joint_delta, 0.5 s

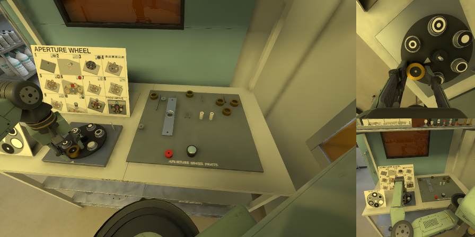R joints -78 98 81 112 79 96 125, 644 168 851, -1 1 -100, 34 -94 -1, 41. Torso joints 582. Base. Camera 226 -38 1310, 59 -32 -74, -48 -88 0

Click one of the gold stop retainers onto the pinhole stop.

R495496499505504493501515 B500500500
